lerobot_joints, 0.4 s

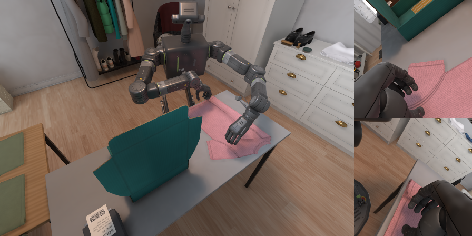R joints 91 25 -85 123 95 -59 -15, 283 52 68, -3 -1 -100, -35 94 0, 30, tips 15 24 124, 21 70 125, 4 69 125, -13 70 121, -27 72 109. L joints 90 25 -75 59 101 -67 -38, 643 94 68, -3 -2 -100, -38 93 0, 31, tips 15 -24 124, 21 -69 125, 4 -70 125, -13 -70 122, -28 -72 109. Torso joints 188. Base. Camera 1125 -310 782, -69 16 -71, 24 97 -1
{"right_j1.pos": 90.8, "right_j2.pos": 24.6, "right_j3.pos": -85.4, "right_j4.pos": 123.0, "right_j5.pos": 94.7, "right_j6.pos": -59.2, "right_j7.pos": -14.7, "right_grip.pos": 32, "right_thumb_x.pos": 14.7, "right_thumb_y.pos": 24.2, "right_thumb_z.pos": 124.2, "right_index_x.pos": 20.9, "right_index_y.pos": 69.7, "right_index_z.pos": 125.1, "right_middle_x.pos": 3.8, "right_middle_y.pos": 69.4, "right_middle_z.pos": 125.4, "right_ring_x.pos": -12.5, "right_ring_y.pos": 70.2, "right_ring_z.pos": 121.4, "right_little_x.pos": -27.4, "right_little_y.pos": 72.2, "right_little_z.pos": 109.3, "left_j1.pos": 90.0, "left_j2.pos": 25.1, "left_j3.pos": -74.7, "left_j4.pos": 59.3, "left_j5.pos": 101.0, "left_j6.pos": -66.6, "left_j7.pos": -38.4, "left_grip.pos": 32, "left_thumb_x.pos": 15.0, "left_thumb_y.pos": -23.8, "left_thumb_z.pos": 124.0, "left_index_x.pos": 21.1, "left_index_y.pos": -69.4, "left_index_z.pos": 125.4, "left_middle_x.pos": 3.9, "left_middle_y.pos": -69.5, "left_middle_z.pos": 125.0, "left_ring_x.pos": -12.8, "left_ring_y.pos": -69.8, "left_ring_z.pos": 121.5, "left_little_x.pos": -28.0, "left_little_y.pos": -72.0, "left_little_z.pos": 108.8, "t1.pos": 188.3, "forward.pos": 0.0, "left.pos": 0.0, "turn_left.pos": 0.0}

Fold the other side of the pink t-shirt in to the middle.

{"right_j1.pos": 90.1, "right_j2.pos": 28.6, "right_j3.pos": -84.5, "right_j4.pos": 123.9, "right_j5.pos": 96.9, "right_j6.pos": -59.9, "right_j7.pos": -17.8, "right_grip.pos": 32, "right_thumb_x.pos": 14.7, "right_thumb_y.pos": 24.2, "right_thumb_z.pos": 124.2, "right_index_x.pos": 20.9, "right_index_y.pos": 69.7, "right_index_z.pos": 125.1, "right_middle_x.pos": 3.8, "right_middle_y.pos": 69.4, "right_middle_z.pos": 125.5, "right_ring_x.pos": -12.5, "right_ring_y.pos": 70.3, "right_ring_z.pos": 121.3, "right_little_x.pos": -27.3, "right_little_y.pos": 72.2, "right_little_z.pos": 109.3, "left_j1.pos": 90.5, "left_j2.pos": 21.4, "left_j3.pos": -74.6, "left_j4.pos": 55.6, "left_j5.pos": 100.5, "left_j6.pos": -66.5, "left_j7.pos": -38.4, "left_grip.pos": 32, "left_thumb_x.pos": 15.0, "left_thumb_y.pos": -23.9, "left_thumb_z.pos": 124.0, "left_index_x.pos": 21.1, "left_index_y.pos": -69.6, "left_index_z.pos": 124.6, "left_middle_x.pos": 3.9, "left_middle_y.pos": -69.5, "left_middle_z.pos": 125.0, "left_ring_x.pos": -12.8, "left_ring_y.pos": -70.0, "left_ring_z.pos": 121.2, "left_little_x.pos": -28.0, "left_little_y.pos": -72.1, "left_little_z.pos": 108.7, "t1.pos": 188.3, "forward.pos": 0.0, "left.pos": 0.0, "turn_left.pos": 0.0}
